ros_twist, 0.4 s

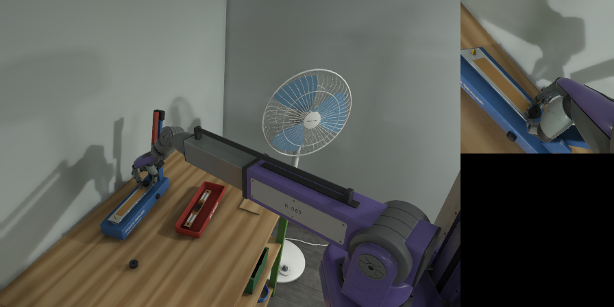R 716 -452 79, -1 -1 -100, 99 -15 -1, 29, tips 15 25 122, 24 69 123, 6 70 123, -8 30 76, -18 32 68. Base. Camera 385 493 860, 3 -83 -56, -100 -6 4

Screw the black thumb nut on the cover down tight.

twist: {linear: {x: 0.000, y: -0.001, z: 0.002}, angular: {x: -0.01, y: -0.03, z: 0.88}}
gripper: {position: 0.029}
thumb: {thumb_x: 0.000, thumb_y: 0.000, thumb_z: 0.000}
index: {index_x: 0.000, index_y: 0.000, index_z: 0.000}
middle: {middle_x: 0.000, middle_y: 0.000, middle_z: 0.000}
ring: {ring_x: 0.000, ring_y: 0.000, ring_z: 0.003}
little: {little_x: -0.001, little_y: 0.003, little_z: 0.006}
cmd_vel: {linear: {x: 0.000, y: 0.000}, angular: {z: 0.000}}
